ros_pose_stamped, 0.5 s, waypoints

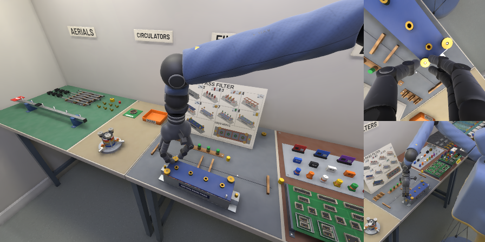R 563 198 87, -2 3 -100, -58 81 4, 19, tips 0 -22 176, 15 18 176, -15 21 179. Camera 140 27 576, 78 27 -57, 32 -95 0
pose: {position: {x: 0.5631, y: 0.1979, z: 0.0874}, orientation: {x: 0.307, y: -0.951, z: -0.018, w: 0.005}}
gripper: {position: 0.0188}
thumb: {thumb_x: 0.0000, thumb_y: -0.0216, thumb_z: 0.1759}
index: {index_x: 0.0152, index_y: 0.0181, index_z: 0.1765}
middle: {middle_x: -0.0152, middle_y: 0.0214, middle_z: 0.1786}

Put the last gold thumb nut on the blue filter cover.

pose: {position: {x: 0.5759, y: 0.1600, z: 0.1574}, orientation: {x: 0.349, y: -0.937, z: -0.015, w: 0.000}}
gripper: {position: 0.0309}
thumb: {thumb_x: 0.0000, thumb_y: -0.0276, thumb_z: 0.1769}
index: {index_x: 0.0152, index_y: 0.0248, index_z: 0.1776}
middle: {middle_x: -0.0152, middle_y: 0.0269, middle_z: 0.1786}
